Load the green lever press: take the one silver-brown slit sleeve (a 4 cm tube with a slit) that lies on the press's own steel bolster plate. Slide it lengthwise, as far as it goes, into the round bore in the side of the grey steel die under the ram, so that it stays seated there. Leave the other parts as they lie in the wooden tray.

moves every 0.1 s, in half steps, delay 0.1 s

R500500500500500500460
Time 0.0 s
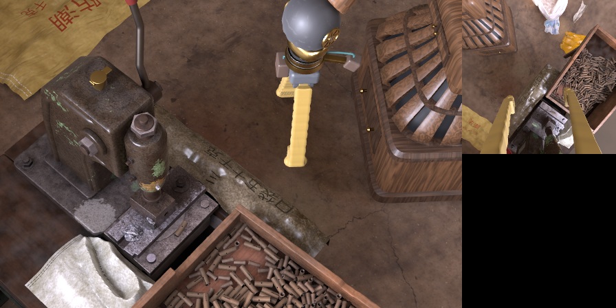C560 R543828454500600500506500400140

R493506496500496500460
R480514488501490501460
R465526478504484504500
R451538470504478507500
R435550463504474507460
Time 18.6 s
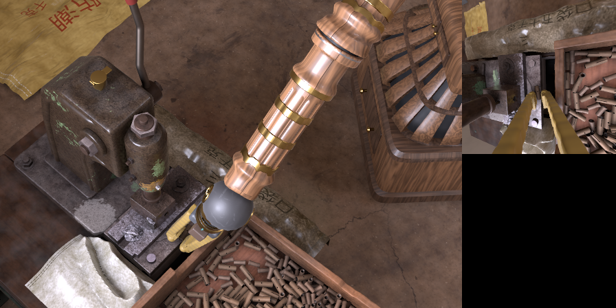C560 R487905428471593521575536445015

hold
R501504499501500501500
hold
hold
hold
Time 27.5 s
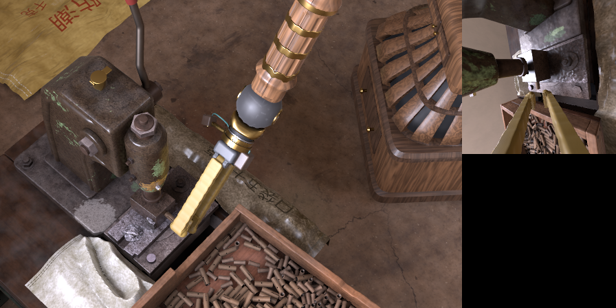C560 R488894429452570447547572552021

hold
hold
hold
hold
hold
hold
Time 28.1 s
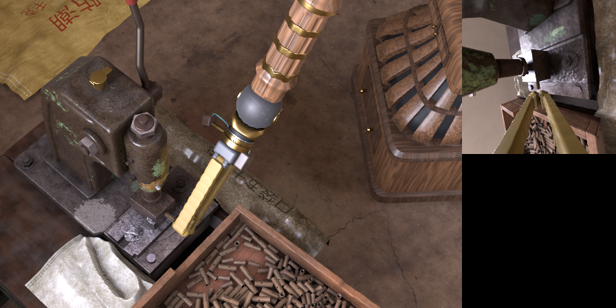C560 R488894429452570447547572552000

hold
hold
R496498504
R491498508
R487498513
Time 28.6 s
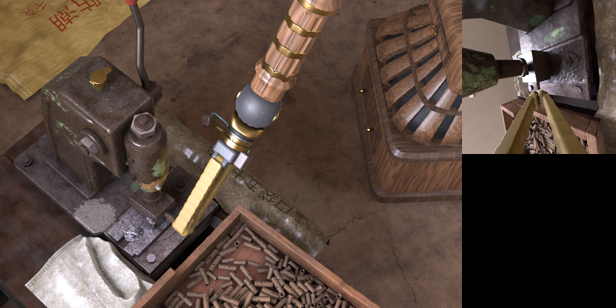C560 R487894430452570447547572552000

R487500513
R487500513
R489500511
R489498508
R491500508
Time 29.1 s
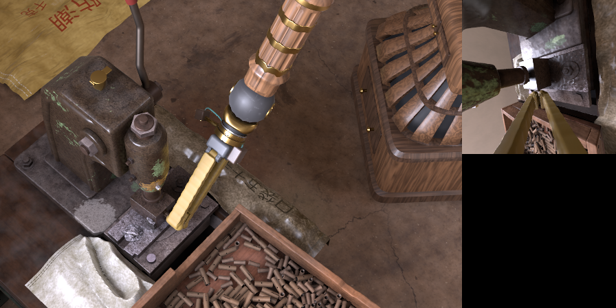C560 R484894433452570447547572552000

R493500507
R494500506
hold
hold
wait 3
R504496499499504499500
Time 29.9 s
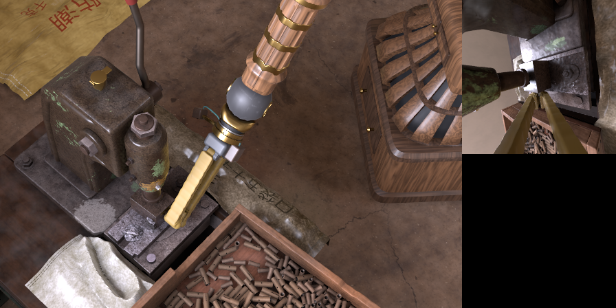C560 R484894433453570446547571552000

R514494494496506496540
R523490492493510493540
R524486496489516489540
R525482500486520486540
R527480504485522481540
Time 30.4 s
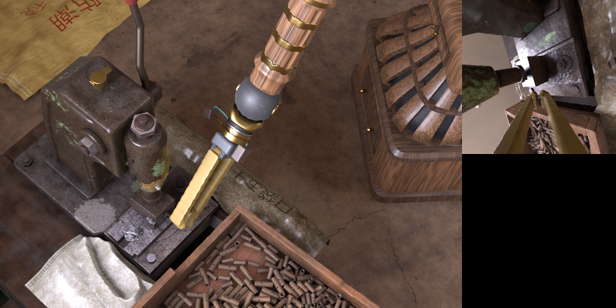C560 R489891433452569446558571540014

R527476507485524481540
R525472512485524481540
R528470517483524480538
R528466523483524480500
R531458529485522481500
